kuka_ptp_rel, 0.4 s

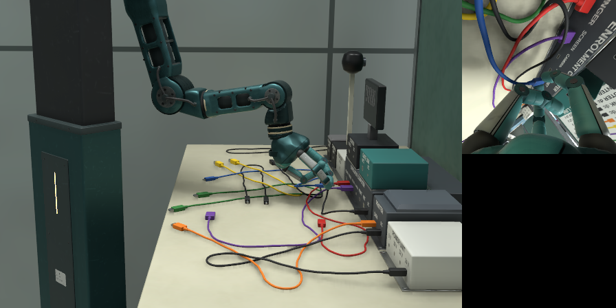R joints 64 9 91 -2 -92 -1, 284 -432 52, 31 -68 -66, 33 -58 75, 22, tips 0 29 106, 12 7 151, -13 7 152. Torso joints 791. Base. Camera -939 -1333 480, 69 69 -23, 71 -71 1

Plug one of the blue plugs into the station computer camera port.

PTP_REL {A1 -1.98, A2 -6.96, A3 5.00, A4 -3.77, A5 2.83, A6 28.36}
GRIP(6.7)
